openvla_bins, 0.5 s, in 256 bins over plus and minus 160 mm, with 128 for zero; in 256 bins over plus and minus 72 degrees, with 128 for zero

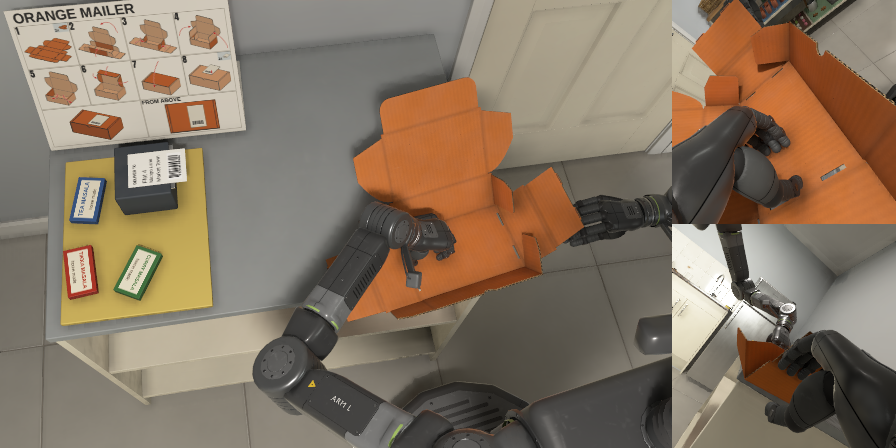R 472 31 1320, -79 40 48, -58 -22 -78, 43, tips 15 18 124, 21 76 125, 4 76 125, -13 77 121, -28 79 109. L 183 68 1328, -3 41 91, -95 27 -16, 39, tips 16 -20 124, 21 -74 125, 4 -74 125, -13 -77 122, -27 -79 109. Base. Camera 2048, 2 -42 -91

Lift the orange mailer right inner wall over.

93 93 95 133 142 116 116 128 128 128 128 128 128 128 128 128 128 128 128 128 128 128 128 128 128 128 128 128 111 128 128 128 128 128 128 128 128 128 128 128 128 128 128 128 128 128 128
